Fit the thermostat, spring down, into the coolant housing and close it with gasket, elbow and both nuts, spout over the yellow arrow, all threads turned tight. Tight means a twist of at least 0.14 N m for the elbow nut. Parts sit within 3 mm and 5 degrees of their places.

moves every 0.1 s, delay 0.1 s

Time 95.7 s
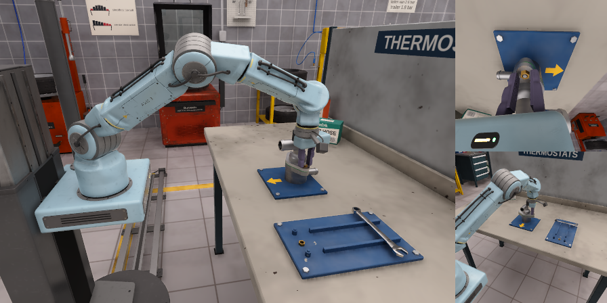C523 R555593428500600500418500442020e480517408

R503500499500467500500
R503500502500480500480
R501500502500491500500
hold
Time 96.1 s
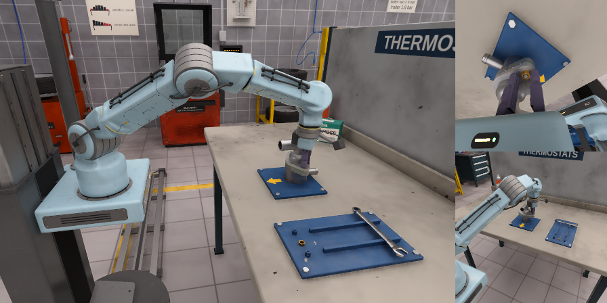C523 R556593428500600500451500413014e481521405

R500500500
hold
hold
R499501500500510500500
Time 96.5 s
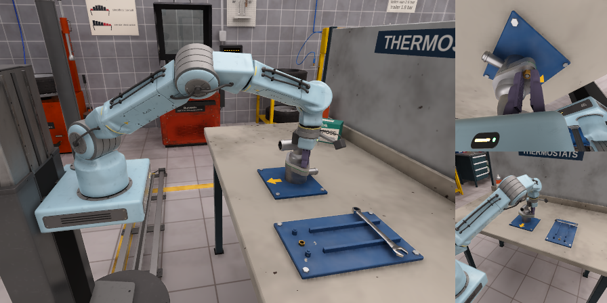C523 R556593428500600500452500412012e481521405

R499501501500530500500e498488516
R498501502500546500500
R499501502499551501500
R499501503500551501500
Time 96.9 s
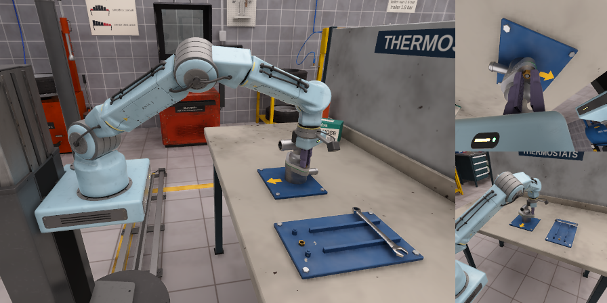C523 R556593429500600501416500446012e480516411

R499501503500551500500
R500501503500550500500
R500501503500551501500
R501501503500553501500
